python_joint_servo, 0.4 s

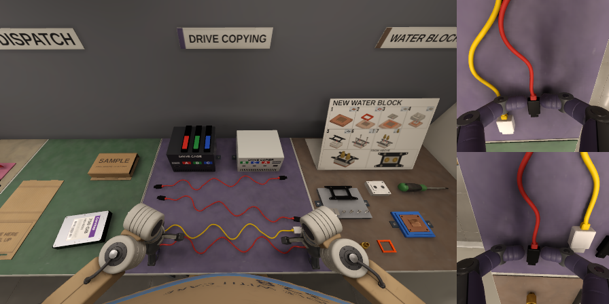R joints -6 23 -38 115 17 -104 24, 225 -263 1, -1 -21 -98, 100 1 -1, 18, tips 0 -18 129, 0 17 129. L joints -5 19 -39 113 18 -104 23, 233 232 0, 0 16 -99, -100 0 0, 14, tips 0 17 129, 0 -15 129. Torso joints 642. Base. Head 0 50. Camera 90 0 657, 64 0 -77, 0 -100 0
right.servo_j([-0.110, 0.395, -0.669, 2.006, 0.300, -1.822, 0.411])
right.gripper.move(0.018)
right.move_thumb(0.000, -0.018, 0.129)
right.move_index(0.000, 0.017, 0.129)
left.servo_j([-0.085, 0.325, -0.679, 1.974, 0.308, -1.812, 0.407])
left.gripper.move(0.014)
left.move_thumb(0.000, 0.017, 0.129)
left.move_index(0.000, -0.015, 0.129)
torso.move(0.642)
base.move(0.000, 0.000, 0.000)
head.move(0.000, 0.873)

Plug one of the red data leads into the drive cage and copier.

right.servo_j([-0.109, 0.391, -0.667, 1.994, 0.301, -1.812, 0.407])
right.gripper.move(0.013)
right.move_thumb(0.000, -0.017, 0.130)
right.move_index(0.000, 0.014, 0.129)
left.servo_j([-0.085, 0.322, -0.677, 1.964, 0.308, -1.804, 0.404])
left.gripper.move(0.018)
left.move_thumb(0.000, 0.018, 0.130)
left.move_index(0.000, -0.018, 0.131)
